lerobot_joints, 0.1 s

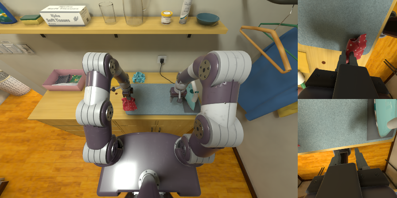R joints -1 11 25 111 -1 33 -1, 392 -187 1071, 0 0 -100, 3 -100 0, 46. L joints -4 38 11 103 0 28 -87, 461 163 998, 1 0 -100, -100 0 -1, 12. Torso joints 816. Base. Head 0 57. Camera 13 0 1679, 54 0 -84, 0 -100 0
{"right_j1.pos": -0.5, "right_j2.pos": 11.2, "right_j3.pos": 25.0, "right_j4.pos": 110.7, "right_j5.pos": -0.5, "right_j6.pos": 32.8, "right_j7.pos": -0.6, "right_grip.pos": 49, "left_j1.pos": -3.6, "left_j2.pos": 37.7, "left_j3.pos": 11.2, "left_j4.pos": 102.7, "left_j5.pos": 0.3, "left_j6.pos": 28.0, "left_j7.pos": -86.6, "left_grip.pos": 13, "t1.pos": 816.4, "forward.pos": 0.0, "left.pos": 0.0, "turn_left.pos": 0.0, "pan.pos": 0.1, "tilt.pos": 57.3}

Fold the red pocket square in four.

{"right_j1.pos": -0.5, "right_j2.pos": 11.2, "right_j3.pos": 25.0, "right_j4.pos": 110.7, "right_j5.pos": -0.5, "right_j6.pos": 32.8, "right_j7.pos": -0.6, "right_grip.pos": 49, "left_j1.pos": -4.1, "left_j2.pos": 34.7, "left_j3.pos": 10.9, "left_j4.pos": 104.7, "left_j5.pos": 0.4, "left_j6.pos": 29.4, "left_j7.pos": -86.1, "left_grip.pos": 8, "t1.pos": 816.3, "forward.pos": 0.0, "left.pos": 0.1, "turn_left.pos": 0.0, "pan.pos": 0.1, "tilt.pos": 57.3}
